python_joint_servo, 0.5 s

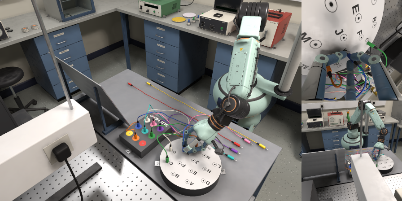R joints -22 26 98 -60 44 115, 572 85 72, 46 -41 -78, 48 -62 62, 13, tips 0 -23 147, 9 1 142, -13 2 143. Torso joints 232. Base. Camera 1043 399 766, -53 -57 -63, -70 71 -4
arm.servo_j([-0.381, 0.461, 1.709, -1.043, 0.774, 2.008])
arm.gripper.move(0.013)
arm.move_thumb(0.000, -0.023, 0.147)
arm.move_index(0.009, 0.001, 0.142)
arm.move_middle(-0.013, 0.002, 0.143)
torso.move(0.232)
base.move(0.000, 0.000, 0.000)

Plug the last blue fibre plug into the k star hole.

arm.servo_j([-0.379, 0.464, 1.708, -1.043, 0.771, 2.008])
arm.gripper.move(0.034)
arm.move_thumb(0.000, -0.025, 0.147)
arm.move_index(0.023, 0.008, 0.143)
arm.move_middle(-0.024, 0.008, 0.143)
